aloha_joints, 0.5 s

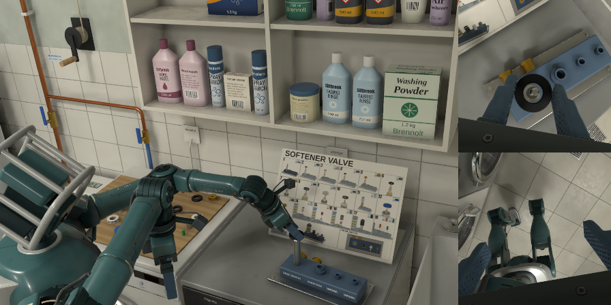R joints 152 43 -110 111 -41 98 -116, 311 -165 345, 0 0 -100, 0 -100 0, 110. L joints 94 22 -86 65 -114 72 48, 693 136 169, 57 2 -82, 3 -100 0, 42. Torso joints 363. Base. Camera 322 -1096 1092, 14 88 -45, 98 -20 -9
[1.632, 0.376, -1.500, 1.136, -1.998, 1.258, 0.837, 0.38, 2.644, 0.744, -1.914, 1.941, -0.715, 1.708, -2.022, 1.00, 0.363, 0.000, 0.000, 0.000]

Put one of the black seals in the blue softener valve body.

[1.599, 0.384, -1.514, 1.155, -2.030, 1.225, 0.873, 0.32, 2.644, 0.744, -1.914, 1.941, -0.715, 1.708, -2.022, 1.00, 0.363, 0.000, 0.000, 0.000]
